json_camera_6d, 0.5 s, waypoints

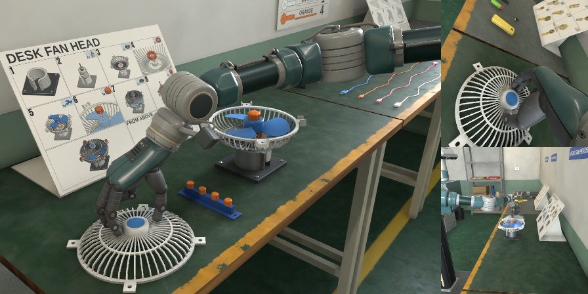R -140 122 739, -3 90 43, -88 19 -44, 55, tips 15 12 124, 23 82 125, 6 82 125, -10 41 66, -22 39 60. Base. Camera 478, 2 -90 -43
{"arm": {"position": [-0.140, 0.122, 0.739], "rotation": [0.480, 0.390, -0.786, -0.877, 0.186, -0.444], "gripper": 0.055, "thumb": [0.015, 0.012, 0.124], "index": [0.023, 0.082, 0.125], "middle": [0.006, 0.082, 0.125], "ring": [-0.010, 0.041, 0.066], "little": [-0.022, 0.039, 0.060]}, "base": [0.000, 0.000, 0.000]}

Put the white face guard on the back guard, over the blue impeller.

{"arm": {"position": [-0.140, 0.123, 0.737], "rotation": [0.480, 0.390, -0.786, -0.877, 0.186, -0.444], "gripper": 0.042, "thumb": [0.015, 0.019, 0.124], "index": [0.023, 0.075, 0.125], "middle": [0.006, 0.074, 0.125], "ring": [-0.010, 0.041, 0.067], "little": [-0.022, 0.039, 0.060]}, "base": [0.000, 0.000, 0.000]}
